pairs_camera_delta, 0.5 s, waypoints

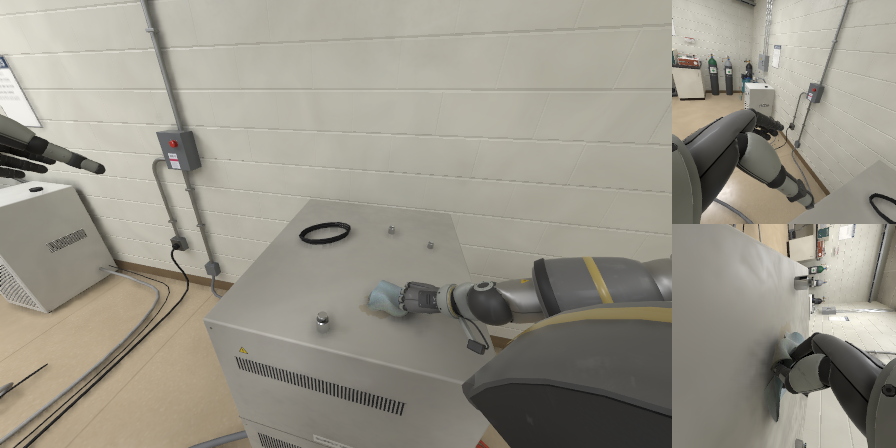R 180 197 594, 5 33 94, -99 -10 9, 0, tips 22 47 98, 15 54 106, 4 38 103, -10 41 102, -23 42 92. L -324 -79 297, 27 17 95, 91 27 -31, 81, tips 13 10 103, 18 -89 104, 3 -89 105, -11 -90 102, -24 -88 86. Camera 477, 0 -87 -48

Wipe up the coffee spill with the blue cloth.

R: position x=-57 y=+8 z=-13 rotation rx=+0.0 ry=+0.1 rz=-0.1 thumb thumb_x=-3 thumb_y=+20 thumb_z=-15 index index_x=+2 index_y=-28 index_z=-12 middle middle_x=+0 middle_y=-4 middle_z=-3 ring ring_x=+0 ring_y=+1 ring_z=+0 little little_x=+0 little_y=+0 little_z=+0 | L: position x=+0 y=+0 z=+0 rotation rx=-0.2 ry=+0.0 rz=-0.3
